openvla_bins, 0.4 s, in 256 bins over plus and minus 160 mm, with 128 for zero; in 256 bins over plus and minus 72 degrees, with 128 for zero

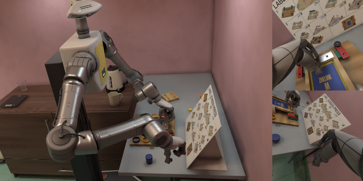R 170 304 1070, 11 89 45, 75 -37 54, 17, tips 16 27 122, 17 75 123, 7 47 80, -11 43 71. L 185 190 1473, -1 92 38, -100 -3 5, 9, tips 17 -32 122, 20 -65 123, 7 -49 67, -11 -47 60. Base. Camera 922, -11 -89 -45

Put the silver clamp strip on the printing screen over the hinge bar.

128 128 128 128 128 128 42 128 128 128 128 128 128 128 128 128 128 128 128 128 127 128 128 128 128 26 126 142 133 127 116 134 128 128 128 128 128 128 128 128 128
